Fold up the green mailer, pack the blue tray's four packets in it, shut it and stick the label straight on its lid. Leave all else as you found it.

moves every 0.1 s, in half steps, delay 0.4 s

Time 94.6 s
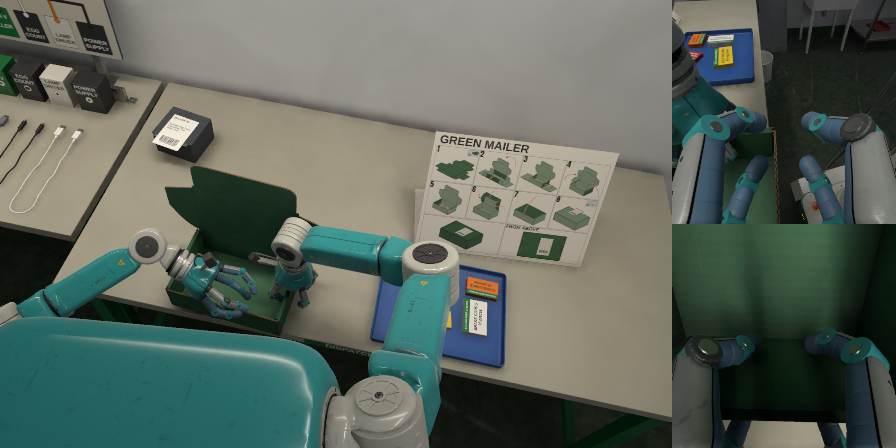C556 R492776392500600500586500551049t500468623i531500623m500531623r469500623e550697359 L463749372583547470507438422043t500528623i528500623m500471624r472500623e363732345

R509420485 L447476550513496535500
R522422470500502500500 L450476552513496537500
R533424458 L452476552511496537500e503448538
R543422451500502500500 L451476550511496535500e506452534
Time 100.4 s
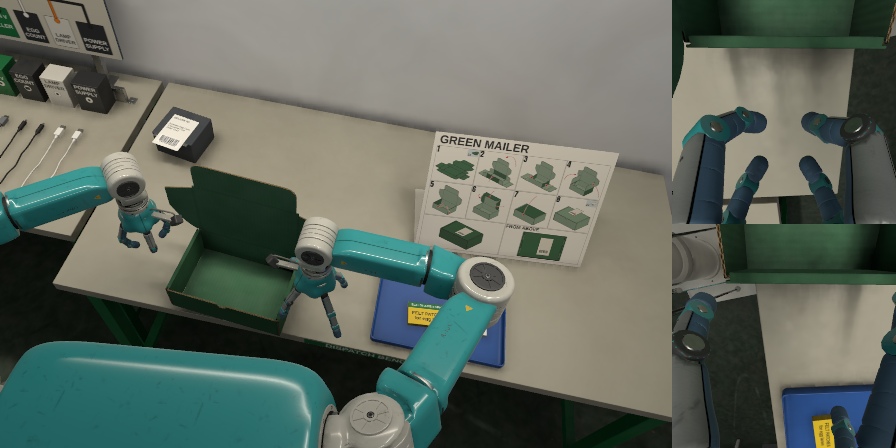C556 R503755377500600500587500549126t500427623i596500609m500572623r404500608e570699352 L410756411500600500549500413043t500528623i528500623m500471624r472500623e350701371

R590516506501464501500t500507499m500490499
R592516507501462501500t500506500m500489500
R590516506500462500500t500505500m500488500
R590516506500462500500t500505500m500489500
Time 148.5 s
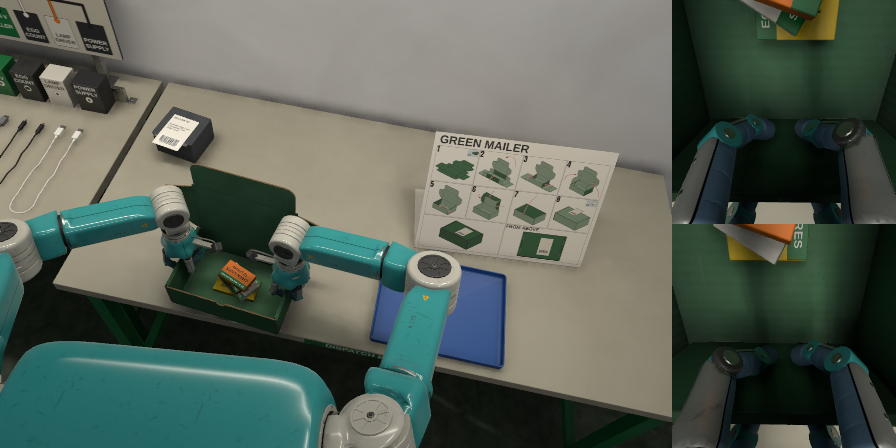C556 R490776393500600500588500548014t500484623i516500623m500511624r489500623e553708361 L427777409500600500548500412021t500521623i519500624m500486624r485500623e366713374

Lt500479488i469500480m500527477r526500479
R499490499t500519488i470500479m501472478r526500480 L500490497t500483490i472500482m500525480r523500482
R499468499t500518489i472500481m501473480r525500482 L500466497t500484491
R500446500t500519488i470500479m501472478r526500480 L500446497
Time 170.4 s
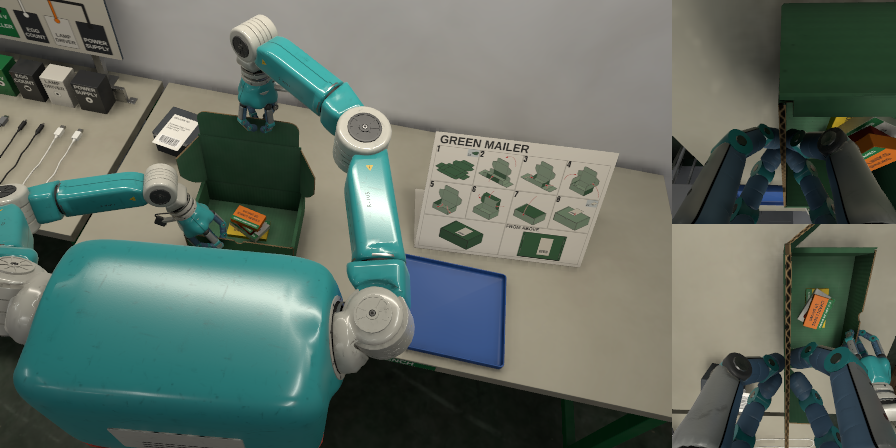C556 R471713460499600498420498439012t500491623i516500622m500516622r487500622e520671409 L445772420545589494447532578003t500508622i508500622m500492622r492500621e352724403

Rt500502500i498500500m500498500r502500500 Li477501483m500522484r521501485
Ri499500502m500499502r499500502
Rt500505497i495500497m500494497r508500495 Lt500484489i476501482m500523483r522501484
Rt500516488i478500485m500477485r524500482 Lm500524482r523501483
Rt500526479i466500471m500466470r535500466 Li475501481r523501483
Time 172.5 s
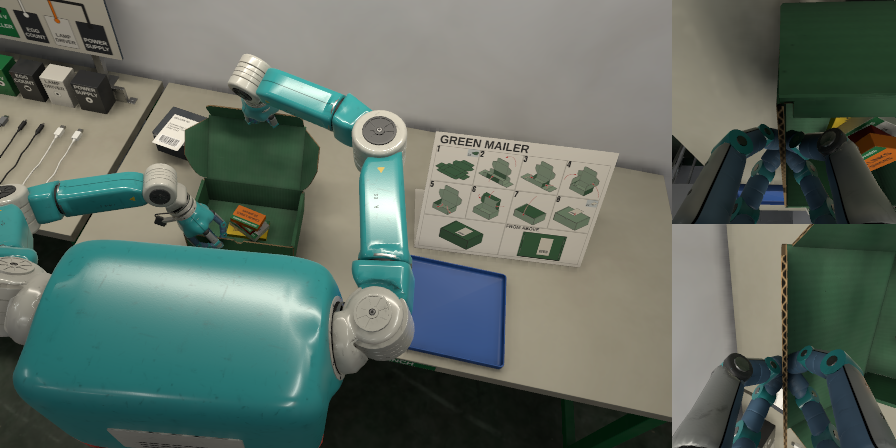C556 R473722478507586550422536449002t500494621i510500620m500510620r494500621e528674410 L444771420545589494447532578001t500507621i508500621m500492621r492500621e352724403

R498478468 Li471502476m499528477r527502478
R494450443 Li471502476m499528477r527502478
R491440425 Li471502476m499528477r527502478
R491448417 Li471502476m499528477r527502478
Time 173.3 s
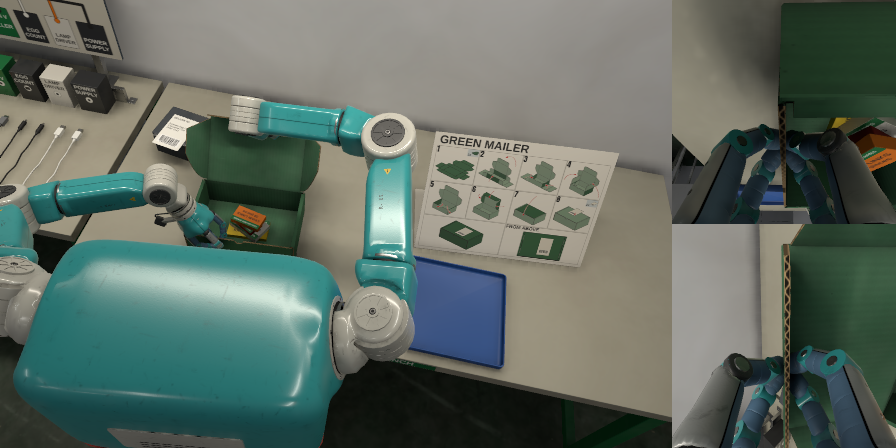C556 R472722471509573568423548459001t500495621i510500620m500510620r494500621e534671409 L444772420545589494447532578001t500507621i508500621m500492621r492500621e352724403

Li471502475m499528476r527502478
Li471502475m499528476r527502478
L501496498i471502475m499528476r527503478
Li471502475m499528476r527503478
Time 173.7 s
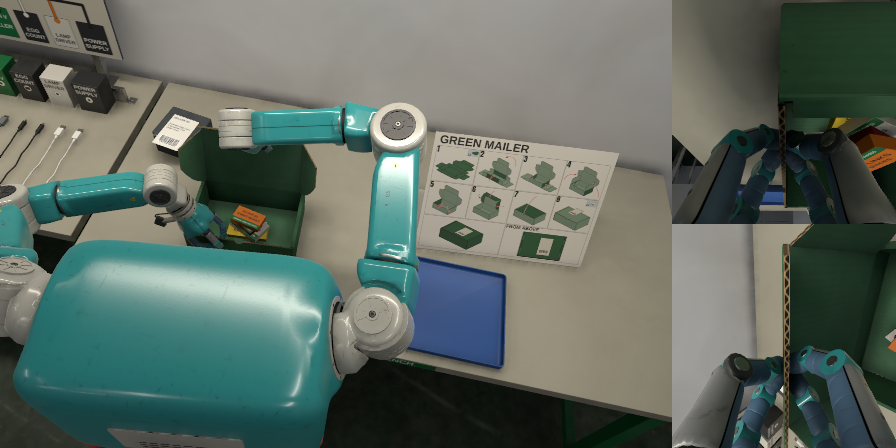C556 R470717457509573567423548458001t500495621i510500620m500510620r494500621e535666407 L445772420545589494447532578001t500507621i508500621m500492621r492500621e352724403

R499498496 Li471503475m499528476r527503478
Li471503475m499528476r527503478
Li471503475m499528476r527503478
R499498498 Li471503475m499528476r527503477
Li471503475m499528476r527503477
Li471503475m498528476r527503477
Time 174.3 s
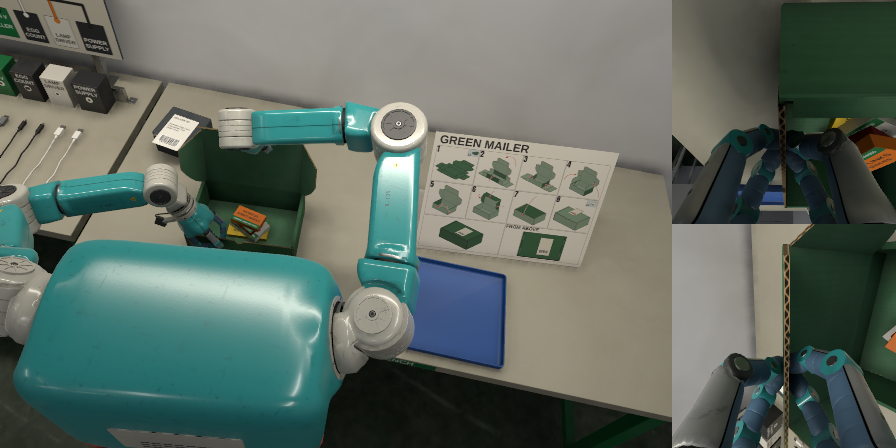C556 R470717457509574567423548458001t500495621i510500620m500510620r494500621e535666407 L445772420545589494447532578001t500507621i508500621m500492621r492500621e352724403

R497500487t500513492i483500489m500483489r519500487 Lt500490493i484502489m499516489r515502490
R495504470496500501500t500500499i499500500m500499500r501500500 L501494498t500501500i499500500m500501500r501500500
R494510451489500501500t500498500i501500500m500501500r499500500 Lt500502500i501500500m500499500r498500500
R492516436483498502500t500497500i503500500m500503500r497500500 Lt500502500i503500500m500497500r497500500
R492520430479498501500t500497499i503500499m500503499r497500499 L496488499t500503499i503500499m500497499r496500499
R492524430477500502500t500490501i509500500m500509500r490500500 L487474501t500508500i509500500m500491500r491500500
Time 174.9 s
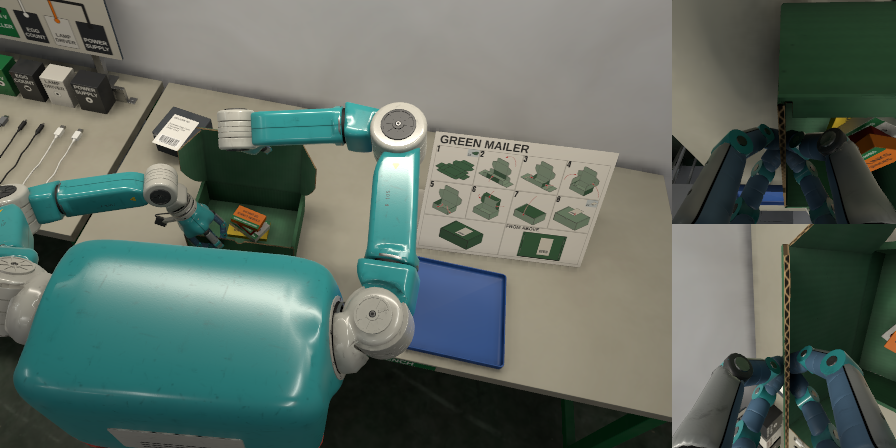C556 R470717456509574567423548458002t500495621i510500620m500510620r494500621e535666407 L445772420545589494447532578001t500507621i508500621m500492621r492500621e352724403

R491526433477500502500t500478502i521500501m500520501r478500501 L481466501t500518501i520500500m500480501r481500501
R491524440474500504500t500473502i533500501m500532500r466500501 L481464501t500524502i526500501m500474501r475500502
R495516455477500502500t500478501i526500501m500526500r465500499e498506501 L474458506500504500500t500521501i522500501m500477501r478500502
R498506477481500501500i511500501m500511501r472500498 L461450515501510502500
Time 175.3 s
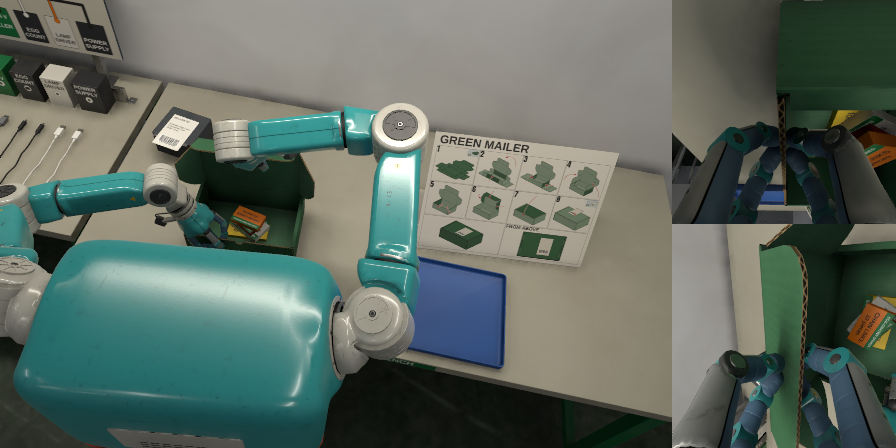C556 R468720444508580559422542453009t500491621i514500621m500514621r490500621e535667408 L445771420545589494447532578008t500511622i511500622m500489622r489500621e352723403

R499490502485500502500t500494500i499500501m500500501r491500500 L444442525504514507500t500506500
R504472526485500502500r505500502 L432432532504518509500
R506462539487500503500t500498500r510500502 L428426537504520509500
R505458543487500503500i499500500r509500501 L431424542506522510500
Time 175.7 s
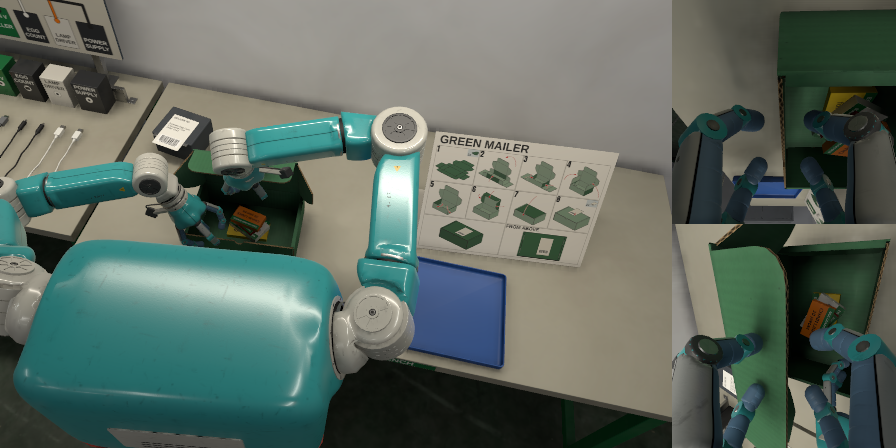C556 R467725431506589545422532447061t500465623i540500623m500540622r462500622e535669408 L440763421545589494448532579053t500534623i533500623m500467623r467500623e348719403

R519462538487496501500 L436424547506524510500
R547468527487486501500t500501500 L444426558505526512500
R575478520487478503500 L460434572507530514500
R596484521486472505500 L479448588507532514500
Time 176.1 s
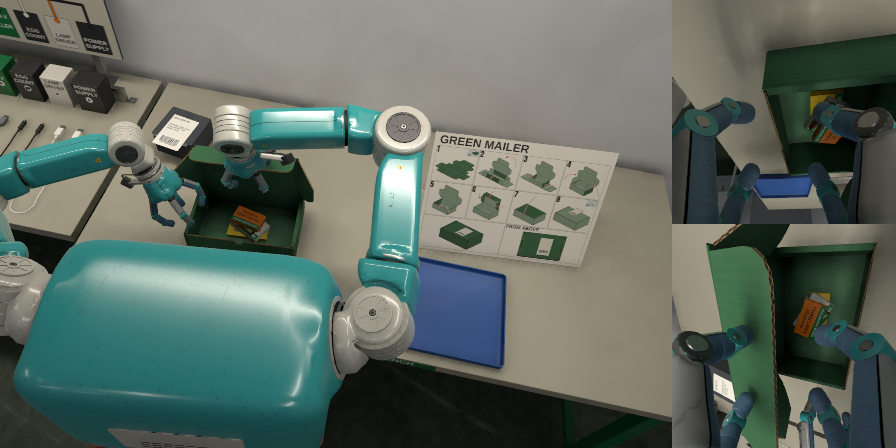C556 R467721435504594535421525444067t500459623i540500623m500540623r455500623e536668408 L426749428538592491456527586065t500539623i539500623m500460623r461500623e341707403

R602494523484468506500 L499472597507532514500
R599506526484466506500 L518502598509532515500
R591522530484466504500 L532522589509530515500
R582534536484466504500 L542534575509528513500
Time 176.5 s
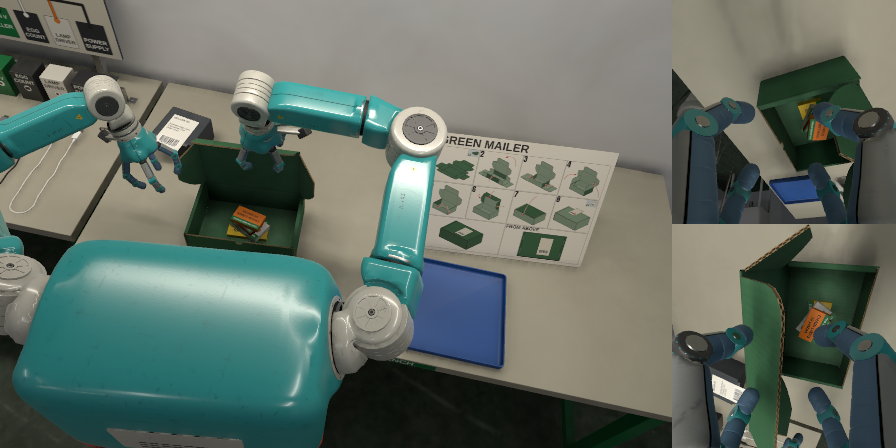C556 R476715442501597525427518434067t500459623i540500623m500540623r460500623e545668406 L414734441529595488472520594065t500539623i539500623m500460623r461500623e341696406

R562548539482466504500 L534530550506520510500
R541560542482466504500 L517516521
R515568537485468502500
R493570527487470503500
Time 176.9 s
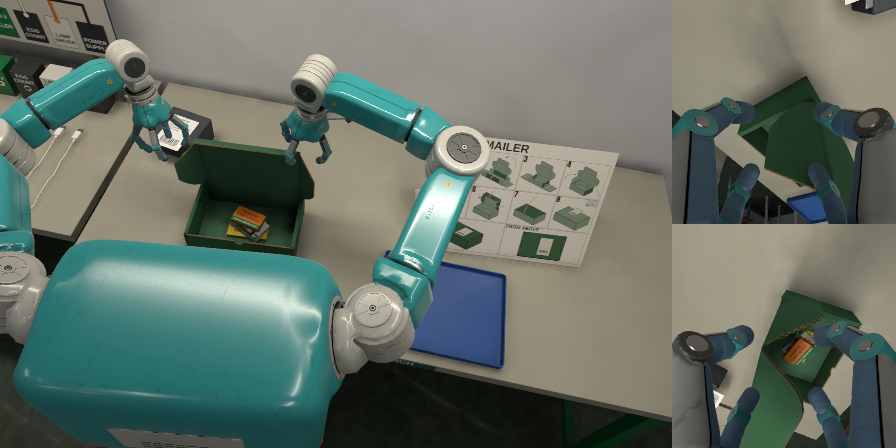C556 R500718448491599511447505415066t500460623i540500623m500540623r460500623e563675400 L418734463515598487496513599065t500539623i539500623m500460623r461500623e365692418

R486554515491478502500
R490524506498490501500
hold
hold
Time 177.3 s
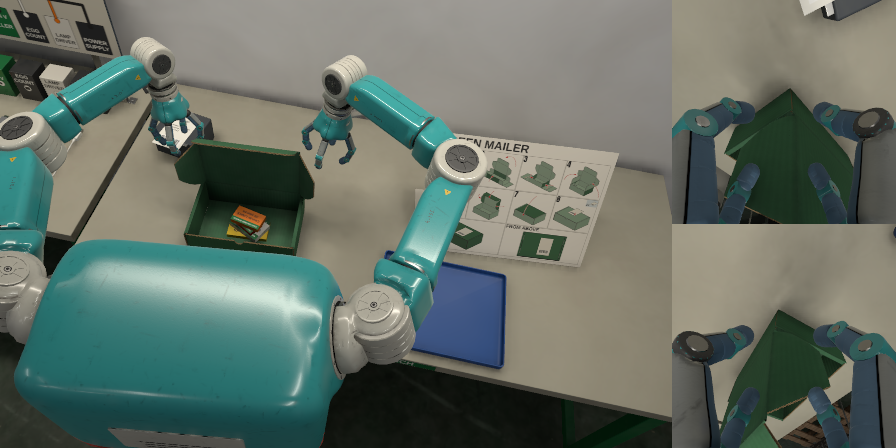C556 R507729456487599497466493406066t500460623i540500623m500540623r460500623e561682402 L421738468511599488502512599065t500539623i539500623m500460623r461500623e370692419

hold
R501496498500500500500
R499496498 L501498496
R487496493502500501500 L511498490502500499500
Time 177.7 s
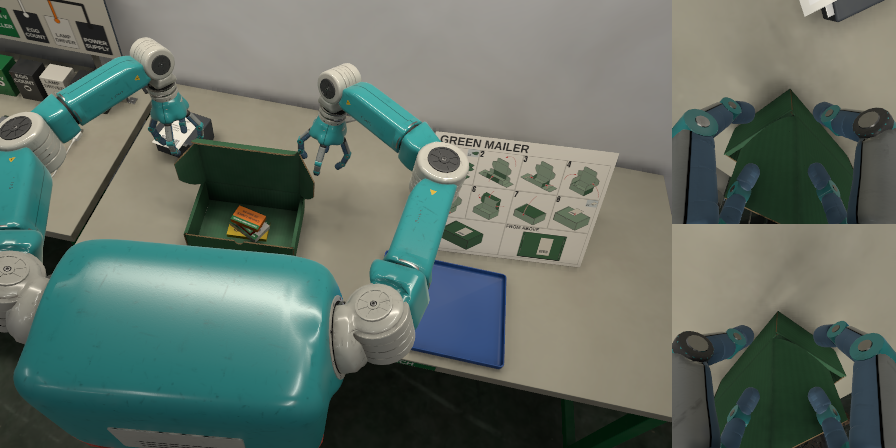C556 R505737458487599492476489404066t500460623i540500623m500540623r460500623e556686405 L421738468511599488502512599065t500539623i539500623m500460623r461500623e370692419

R476498488503500503500 L519498482503500497500
R471498486503500503500 L524498479503500497500
R469498486503500503500 L525498477503500495500
R469498486503500503500 L525498477503500495500
R472500482505500505500 L523498477503500495500
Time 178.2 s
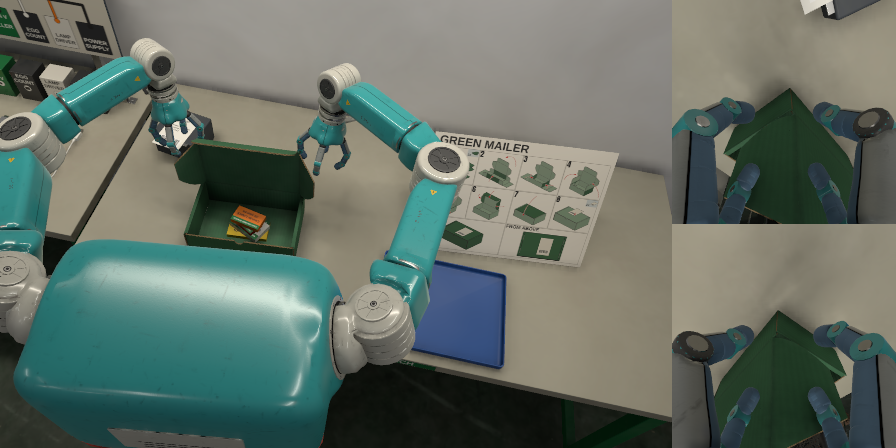C556 R504737458487599492476489404066t500460623i540500623m500540623r460500623e556686405 L422738467511599489502511599065t500539623i539500623m500460623r461500623e369692419

R480504472513498512500 L512504470509502488500m500500501
R491508463520496518500m500501500 L500510461516504477500
R495512457524496521500 L495512457517504474500
R493516457525494521500 L495516457517506474500
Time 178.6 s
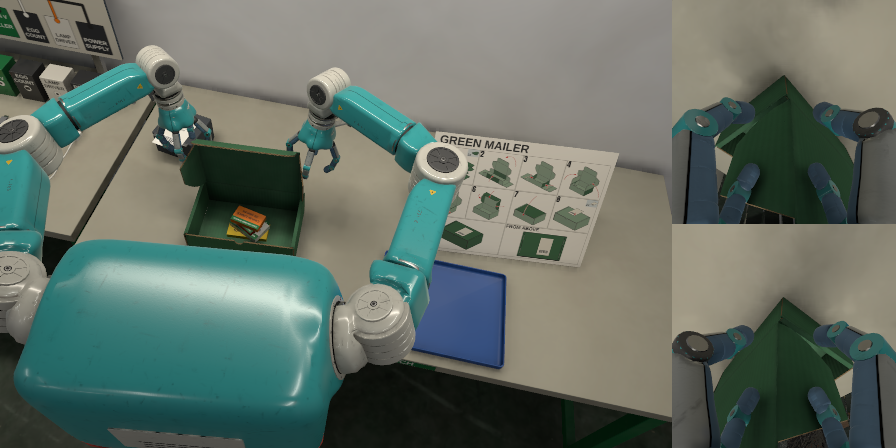C556 R498737455484599495476491403066t500460623i540500623m500539623r460500623e555687405 L427738463514599491502508600065t500539623i539500623m500460623r461500623e368694418

R496520462524492521500m500502500 L496520462519508474500
R495522464524490519500 L495522464519510476500
R495524465524488519500m500503500 L497524466519512476500m500498500
R495526465524488519500 L497526466519514476500
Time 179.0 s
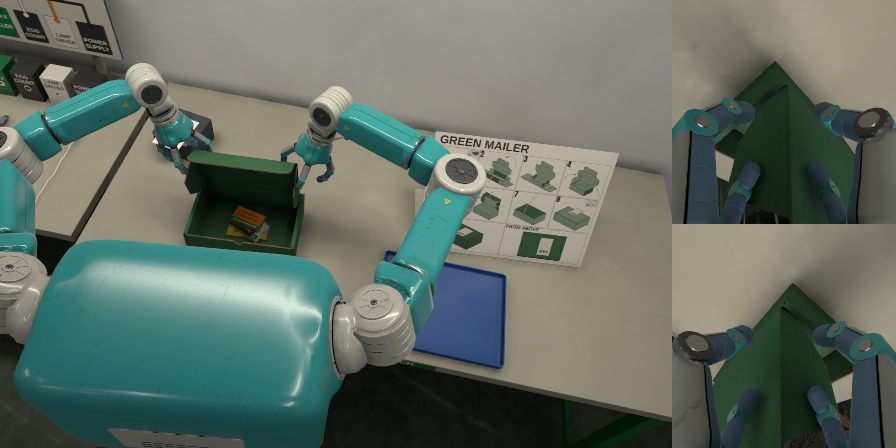C556 R495739449474596507479501402065t500460623i540500623m500538623r460500623e565690400 L428740456528596500505498600065t500539623i539500623m500461623r461500623e356699414

R495528470525486517500 L498530468518516478500
R494526474521486514500 L499528473517514482500
R496516482513490507500r500500501 L498518483511508488500
R498504493505496503500
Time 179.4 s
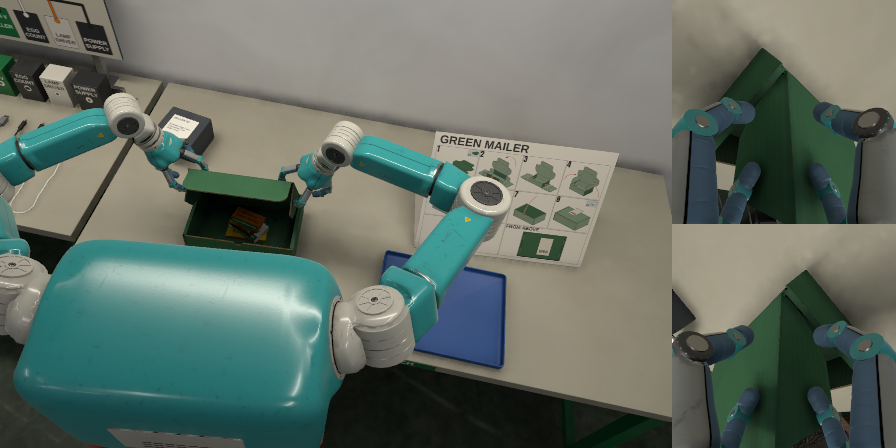C556 R493744441459589522485517403066t500460623i540500623m500539623r460500623e576696392 L428745449545588511510482598065t500539623i539500623m500461623r460500623e343706405

Rm500501501
hold
R504496499t500496501i505500500m500506501r496500500
R522482502499504498500t500487501i513500500m500516500r487500500 L501498498
